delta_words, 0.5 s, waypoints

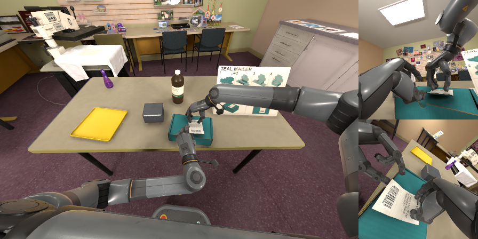R 88 504 439, -1 100 -3, -97 0 25, 29, tips 19 24 123, 26 70 124, 6 69 123, -15 72 121. L 47 478 344, 15 47 87, 49 73 -48, 15, tips 16 -24 124, 25 -68 125, 6 -43 75, -13 -40 66. Base. Head 6 49. Camera 1309, 0 75 66, 100 0 0

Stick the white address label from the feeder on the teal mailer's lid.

R right 2 down 11 near 1 tipaway 0 close 1t497500500i500500500m500502501r500500500 L right 7 up 5 away 10 tipaway 0 open 1t500500500i500500500m500500500r500500500 B500500500 E499500
